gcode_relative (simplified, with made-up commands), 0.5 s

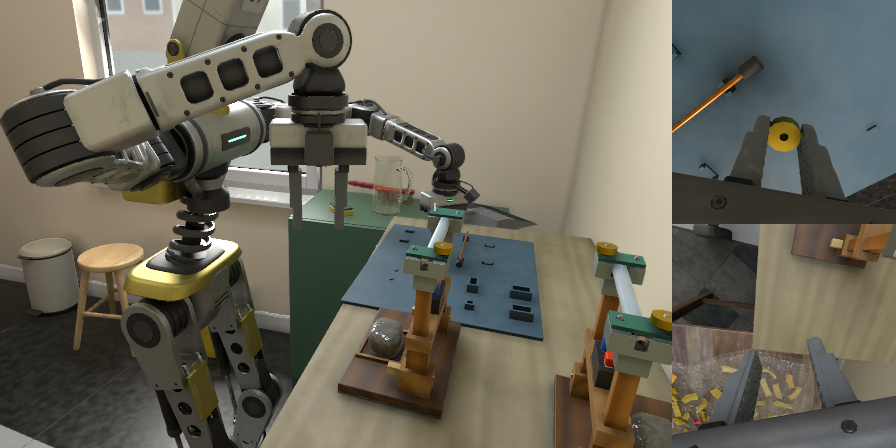R 400 -331 333, 1 0 -100, 94 35 1, 41. L 516 293 88, 0 0 -100, -79 -62 0, 25. Base. Camera 583 -865 532, -27 90 -34, 96 29 2

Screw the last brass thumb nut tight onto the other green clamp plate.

T2 G91 G1 X1.0 Y-79.3 Z63.7 A-0.3 B0.1 C20.0 S0.2
